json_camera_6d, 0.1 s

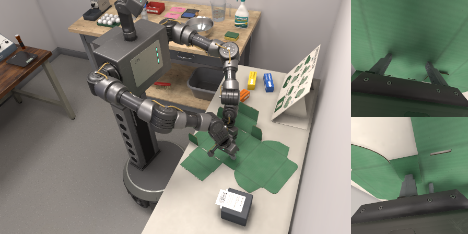R 292 203 1527, 46 62 64, -61 -31 73, 0. L 257 137 1607, -6 80 59, 70 46 -54, 90. Base. Camera 1292, -11 -69 -72
{"right": {"position": [0.292, 0.203, 1.527], "rotation": [-0.648, 0.723, -0.238, -0.610, -0.305, 0.732], "gripper": 0.000}, "left": {"position": [0.257, 0.137, 1.607], "rotation": [0.707, -0.384, 0.594, 0.704, 0.458, -0.542], "gripper": 0.090}, "base": [0.000, 0.000, 0.000]}

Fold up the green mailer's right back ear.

{"right": {"position": [0.289, 0.188, 1.506], "rotation": [-0.653, 0.719, -0.239, -0.608, -0.308, 0.732], "gripper": 0.000}, "left": {"position": [0.257, 0.145, 1.614], "rotation": [0.707, -0.382, 0.595, 0.704, 0.459, -0.542], "gripper": 0.090}, "base": [0.000, 0.000, 0.000]}
